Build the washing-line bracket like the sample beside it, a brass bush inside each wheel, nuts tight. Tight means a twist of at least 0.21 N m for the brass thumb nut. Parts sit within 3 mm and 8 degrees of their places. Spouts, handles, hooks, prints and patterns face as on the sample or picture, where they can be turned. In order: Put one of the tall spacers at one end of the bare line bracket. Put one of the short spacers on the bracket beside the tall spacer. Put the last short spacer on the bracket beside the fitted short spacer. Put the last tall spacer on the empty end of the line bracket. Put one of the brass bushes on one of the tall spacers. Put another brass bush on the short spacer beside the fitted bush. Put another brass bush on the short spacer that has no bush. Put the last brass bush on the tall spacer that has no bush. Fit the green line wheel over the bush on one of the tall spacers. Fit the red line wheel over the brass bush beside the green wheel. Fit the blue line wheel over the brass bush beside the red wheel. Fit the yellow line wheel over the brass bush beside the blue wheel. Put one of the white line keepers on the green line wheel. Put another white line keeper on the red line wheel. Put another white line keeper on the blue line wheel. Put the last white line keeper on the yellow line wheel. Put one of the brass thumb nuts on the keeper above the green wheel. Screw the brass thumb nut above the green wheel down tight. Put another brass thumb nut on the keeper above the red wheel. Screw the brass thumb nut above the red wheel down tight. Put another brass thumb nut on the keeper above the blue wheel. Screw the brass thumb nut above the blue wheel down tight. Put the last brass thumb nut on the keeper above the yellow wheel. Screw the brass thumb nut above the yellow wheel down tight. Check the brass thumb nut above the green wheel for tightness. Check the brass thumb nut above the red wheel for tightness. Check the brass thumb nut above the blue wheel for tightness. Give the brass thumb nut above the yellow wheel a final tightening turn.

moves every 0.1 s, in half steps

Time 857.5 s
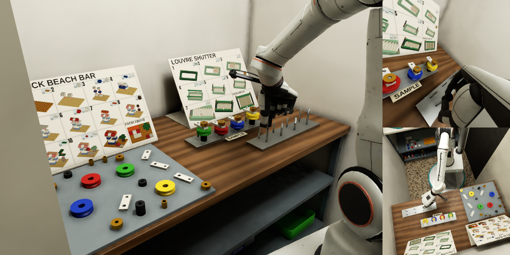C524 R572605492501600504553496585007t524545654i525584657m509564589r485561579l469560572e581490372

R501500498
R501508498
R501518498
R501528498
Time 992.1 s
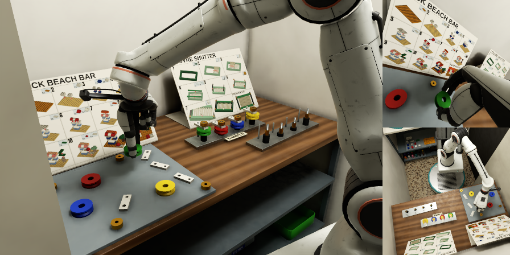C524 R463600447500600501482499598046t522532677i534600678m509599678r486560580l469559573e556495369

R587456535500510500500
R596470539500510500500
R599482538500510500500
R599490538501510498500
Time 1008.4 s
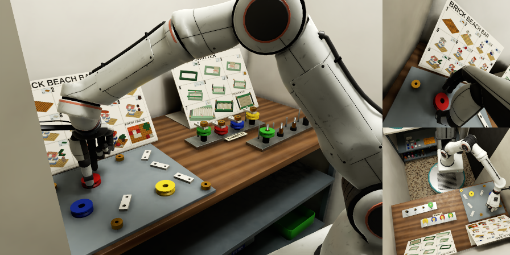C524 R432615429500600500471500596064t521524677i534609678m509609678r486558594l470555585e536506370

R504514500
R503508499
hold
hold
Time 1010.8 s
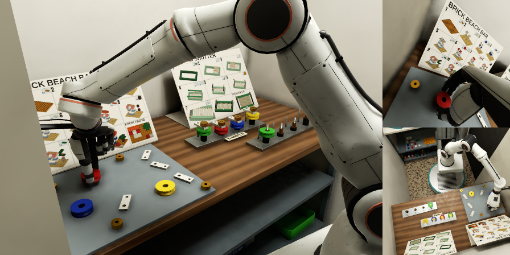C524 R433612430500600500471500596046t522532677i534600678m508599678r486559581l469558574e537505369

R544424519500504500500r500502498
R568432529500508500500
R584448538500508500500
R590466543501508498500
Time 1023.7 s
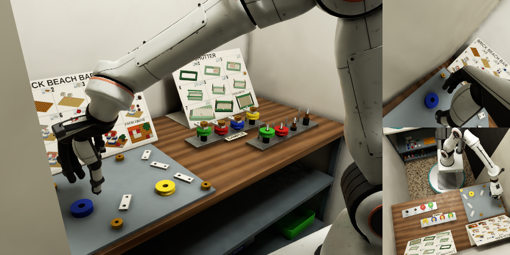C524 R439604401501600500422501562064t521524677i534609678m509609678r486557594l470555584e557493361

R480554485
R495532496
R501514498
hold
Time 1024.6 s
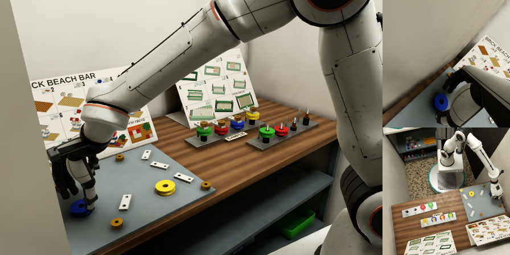C524 R435613399500600500421500562064t521524677i534609678m509609678r486557594l470555584e552495361

R502512501
R502516501
R503518499
R503514499
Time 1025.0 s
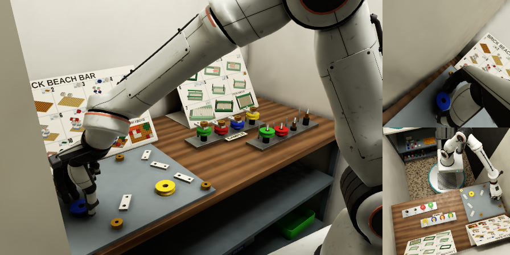C524 R436617399500600500421500562064t521524677i534609678m509609678r486557594l470555584e550496362

R502508501
R502502501
hold
hold
Rt500503500i500497500m500498500
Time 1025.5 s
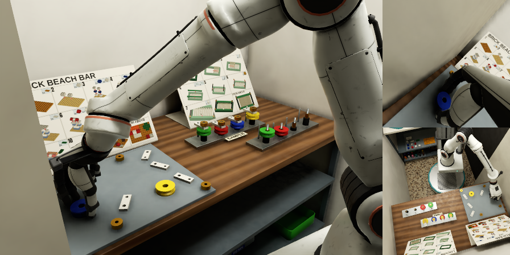C524 R436617399500600500421500562064t521524677i534609678m509609678r486557594l470555584e549497362

Rt500506500i500495500m500495500
Ri500495500
Rt500505500i500495500m500495500
Rt500504500i500495500m500495500
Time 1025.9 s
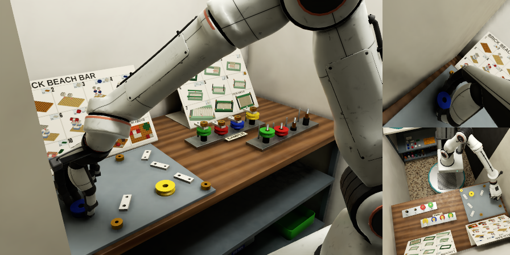C524 R436617399500600500421500562051t521530677i534602678m509603678r486557594l470555584e550497362

Rt500504500i500495500
Rt500500499i500495500m500495500
Rt500503499i499499500m500499500
Rt501508498i499498499m500498499r500501497l500501498
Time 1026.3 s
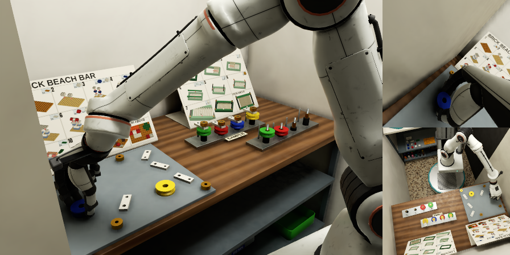C524 R436617399500600500421500562048t521530676i534599678m509600678r486557594l470555584e550497362

Rt501514498i499497499m500497499r500500496l501500496
Rt501513498i500495499m500496498r500500496l501501496
Ri499494499m500495498r500500496l501501496
Rt500511498i499493499m500494498r500500496l501501496
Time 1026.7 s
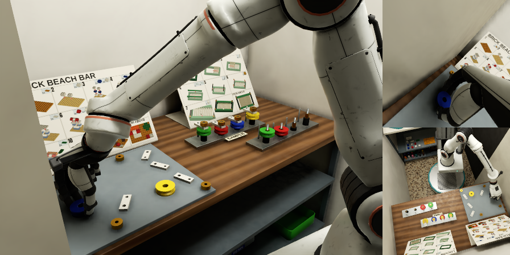C524 R436617399500600500421500562046t522533676i534600678m509600677r486557588l470557579e550497362

Rr500500496
Rr500501496l500501497
Rr500501496l500501497
hold
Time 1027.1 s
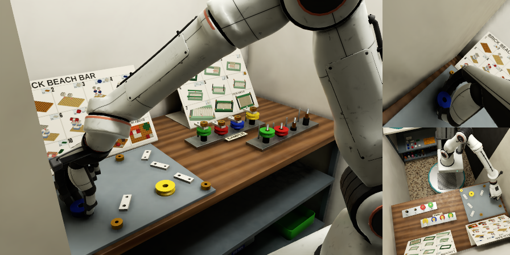C524 R436617399500600500421500562046t521533676i534600678m509600677r487558583l470558575e550497362

Rr499501497l500501497
R504498502
hold
Rr500502498l500501499
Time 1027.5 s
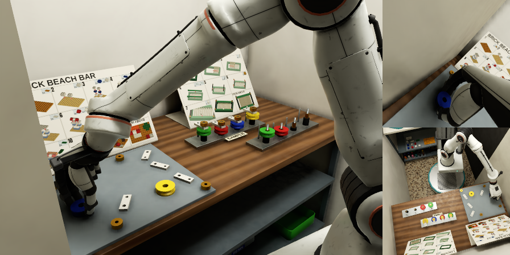C524 R436617400500600500421500562046t521533676i534600678m509600677r486559580l469559572e550496362

hold
hold
R503486499r499502499
R504470500
R509446504
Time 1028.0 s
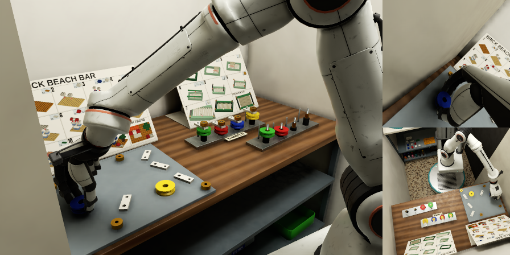C524 R436613400500600500421500562046t521533676i534600678m509600677r485561579l469560572e551496362

R519430512
R538426527500508500500
R559434541501514498500
R576448550501516498500
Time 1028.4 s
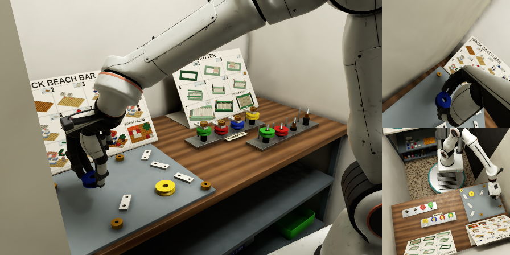C524 R445598406499600501426499567046t521533676i534600678m509600677r485561579l469560572e562492360

R583464555500516500500
R586478559500516500500
R589488562499518497500
R589496562499518497500
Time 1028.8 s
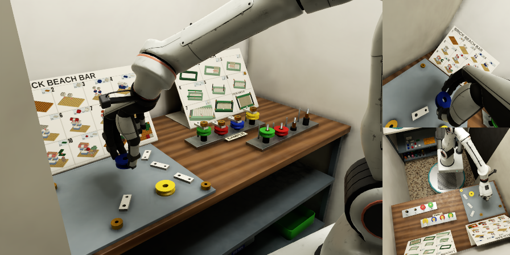C524 R464594419499600500435500576046t521533676i534600678m509600677r485561579l469560572e575489358

R589498560501516498500
R591500561501516498500
R589500562502518496500
R589500562502518496500
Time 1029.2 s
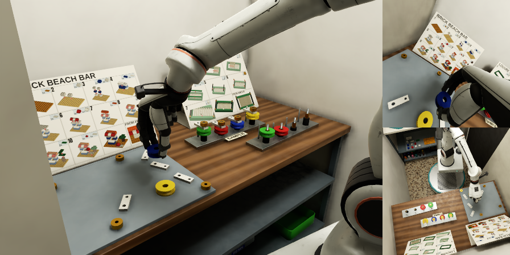C524 R483594433499600500445500583046t521533676i534600678m509600677r485561579l469560572e583488355

R591500561503516499500
R591500561503516499500
R590500563501518498500
R590500563502518496500
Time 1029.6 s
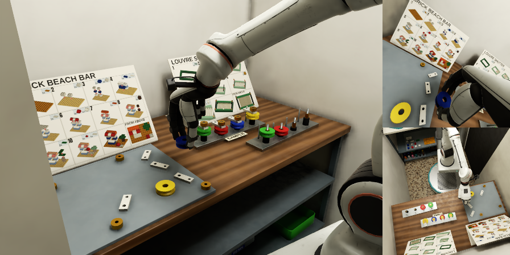C524 R502594446499600500456500590046t521533676i534600678m509600677r485561579l469560572e588488351

R590500563502518496500
R590500563501518498500
R590500563501518498500
R589500560503516497500
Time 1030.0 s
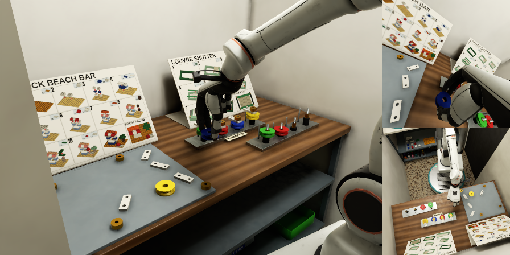C524 R521594459499600500467500595046t521533676i534600678m509600677r485561579l469560572e588488350

R591500561503516497500
R592500564501518498500
R589500562501518498500
R589500562503518497500
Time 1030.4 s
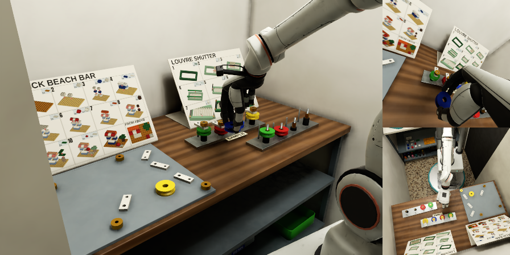C524 R540594473499600500480500598046t521533676i534600678m509600677r485561579l469560572e587488352

R591498561503518497500
R589498560502516496500
R591500561501518498500
R590500563501518498500
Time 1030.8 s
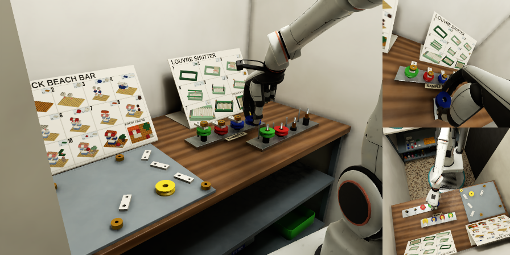C524 R559594486499600500492500600046t521533676i534600678m509600677r485561579l469560572e585488359

R590500563503516497500
R589500560503516497500
R591500561502518496500
R589500560501518498500
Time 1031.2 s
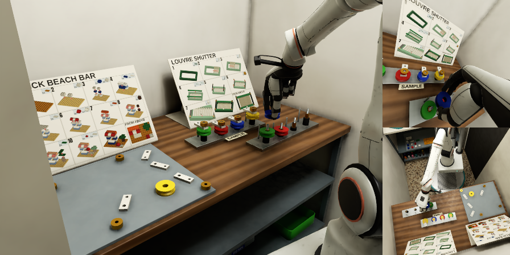C524 R578594499499600500505500600046t521533676i534600678m509600677r485561579l469560572e586489369

R589500560503518499500
R589498560503516497500
R588500560503514497500
R581512555
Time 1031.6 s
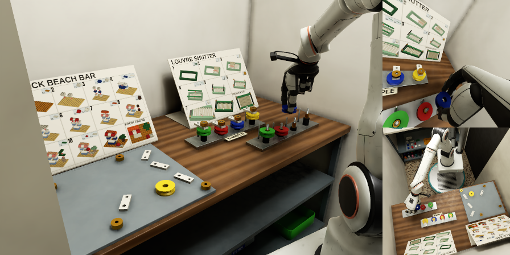C524 R597594513499600501515499599046t521533676i534600678m509600677r485561579l469560572e589492381

R568526545
R541532526
R517530512
R506518502
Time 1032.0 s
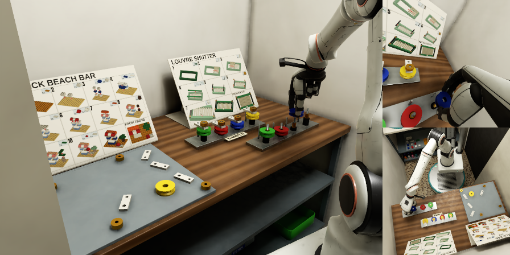C524 R604601518499600501515499599046t521533676i534600678m509600677r485561579l469560572e592496389

R503506499501502498500
R501498498
hold
hold
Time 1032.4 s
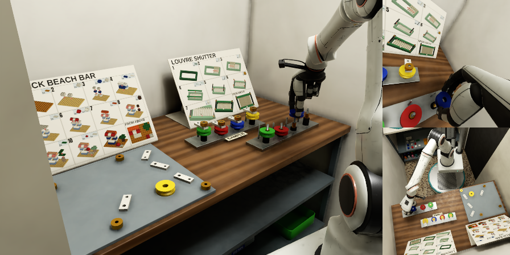C524 R605601518500600501516499599046t521533676i534600678m509600677r485561579l469560572e592496389

Rt499511499
R499498497
R497498497
hold
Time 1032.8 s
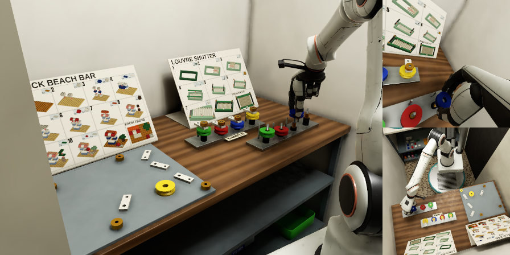C524 R604601518500600501516499599046t520532677i534599678m509600677r485561579l469560572e592496389

hold
hold
R499506497502500501500t502511498m500495499
R497514497501500503500
R497522497
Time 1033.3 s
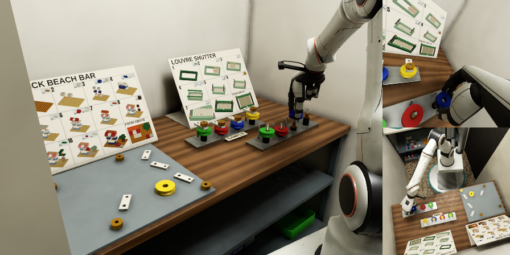C524 R604603518499600501516499599046t521532677i534599678m509600678r485561579l469560572e592496390

R498524499
R499522497
R501512498
R501504498
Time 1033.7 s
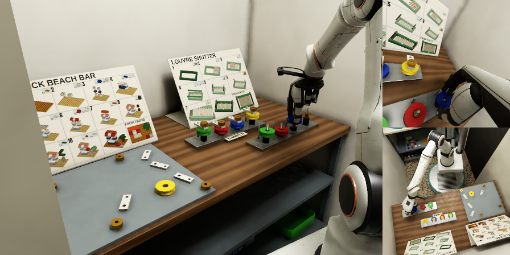C524 R604608518499600501516499599046t521532677i534599678m509600678r485561579l469560572e592497391

hold
hold
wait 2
R500502500
R498502499
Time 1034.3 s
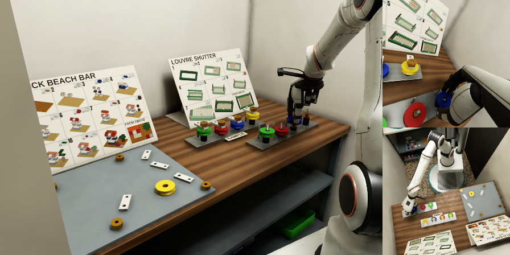C524 R604608518499600501516499599046t521532677i534599678m509600678r485561579l469560572e592497392

hold
R500500496
R502500496
hold
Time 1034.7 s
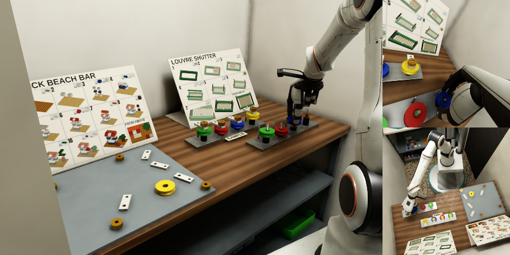C524 R604609518499600501516499599046t521533677i534599678m509600678r485561579l469560572e592497392

R503500499
R502502501
R498502499
hold
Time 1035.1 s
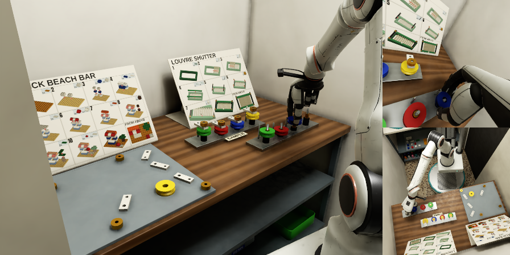C524 R604609518499600501516499599046t521533677i534599678m509600678r485561579l469560572e592497392

R497502497
R499504497
R501506498
R501510498
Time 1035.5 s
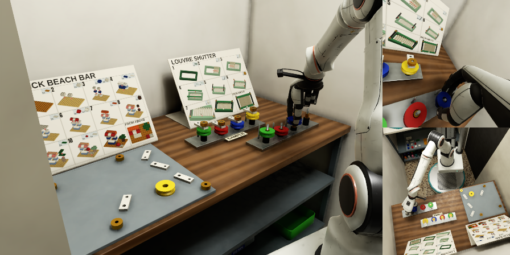C524 R604609518499600502516499599046t521533677i534599678m509600678r485561579l469560572e592497392

R499514497
R499516497
R500516496
R499498497
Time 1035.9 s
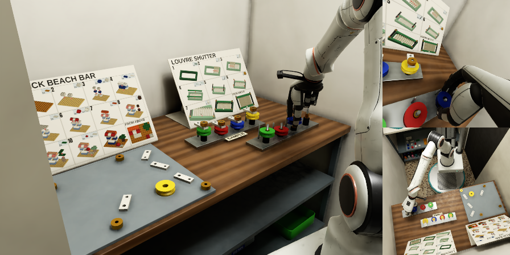C524 R604610518499600502516498599045t521533677i534599678m509600677r485561579l469560572e592498393

R499496497
hold
hold
hold
hold
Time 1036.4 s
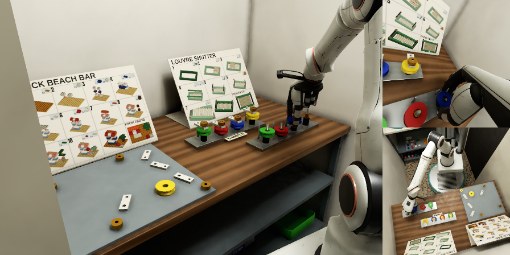C524 R604610518499600501516499599045t521533677i534599678m509600678r485561579l469560572e592498393

hold
R502500496
R502502496
R499502497
R499502497
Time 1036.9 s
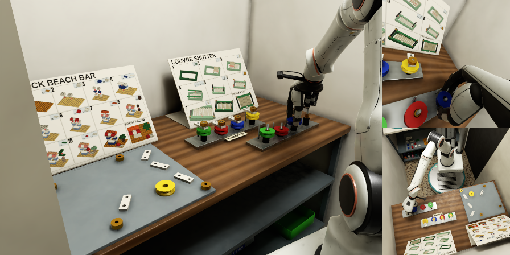C524 R604611518499600501516499599045t521533677i534599678m509600678r485561579l469560572e592498393

R501504498
R501506498
R501508498
R499506497
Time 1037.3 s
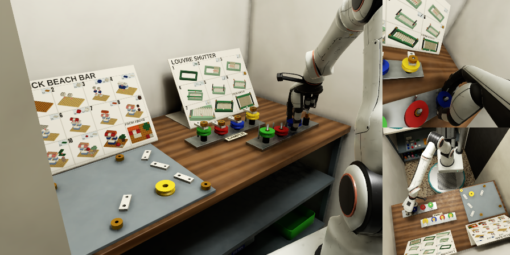C524 R604613518499600501516499599045t521533677i534599678m509600678r485561579l469560572e592498393

R499506497
R500504500
hold
hold
R499500497t500509498i500495499m500496499
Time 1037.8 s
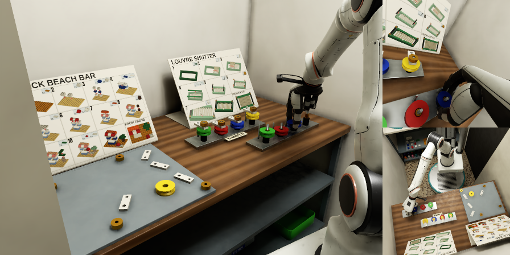C524 R604614518499600501516499599045t521533677i534599678m509600677r485561579l469560572e592498394

Rt500504500i500498500m500498500
Rt500499500i500501500m500501500
Rm500501500
R501498498t500499500i499502500m500502500
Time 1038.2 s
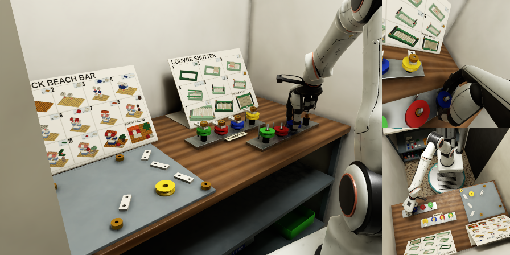C524 R604614518499600501516499599048t521531677i534600678m508601678r485561579l469560572e592498394

Rt500498500i500502500m500502500
Rt500495500i500505500m500505500r500500501l500500501
Rt500494500i500507500m500507500r500499502l500499502
Ri500505500m500504500r500497509l501497507
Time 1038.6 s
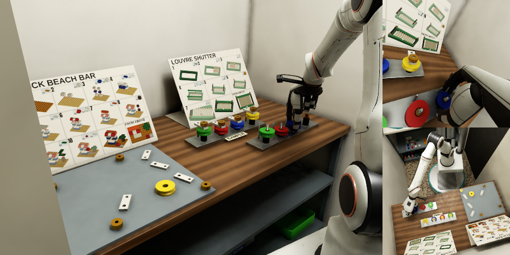C524 R604614518499600501516499599058t521527677i534606678m509606678r486561580l468560573e592498394

Rr500498506l501497509
Rr500498509l501499505
Rr500499507l500500504
Rr500498504
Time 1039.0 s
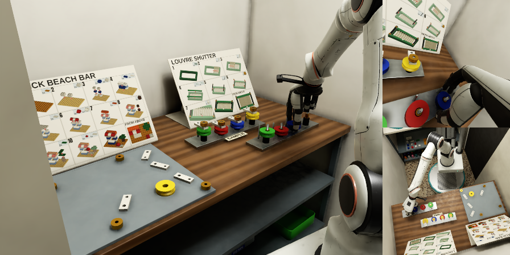C524 R604614518499600501516499599062t521525677i534608678m509608678r486557591l469557581e592498394

Rr500500503
Rl501499501
Rl501499501
Rl501499501
Rl501499501
R499484497
